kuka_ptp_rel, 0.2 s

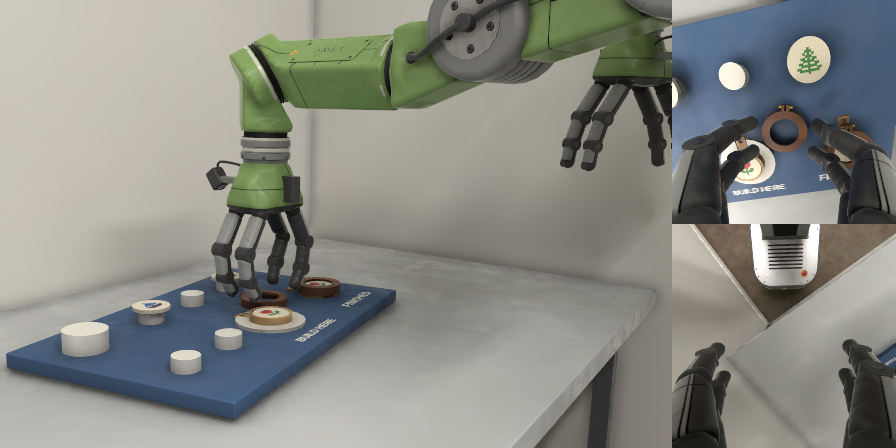R joints -30 -37 96 56 114 155 54, 389 -18 210, 0 0 -100, 0 100 0, 126, tips 18 -74 147, 18 74 147, -18 74 147, -18 -74 147. L joints 24 8 54 27 35 -109 132, 532 404 48, 0 0 -100, 52 -85 0, 58, tips 18 37 146, 18 -37 146, -18 -37 147, -18 37 146. Torso joints 766. Base. Camera -307 670 272, 91 -39 -17, -39 -92 3

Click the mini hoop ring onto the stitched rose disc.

R: PTP_REL {A1 0.06, A2 0.30, A3 -0.13, A4 -0.23, A5 0.05, A6 -0.03, A7 -0.03}
L: PTP_REL {A1 0.03, A2 0.52, A3 -0.49, A4 -0.28, A5 0.04, A6 0.23, A7 -0.19}
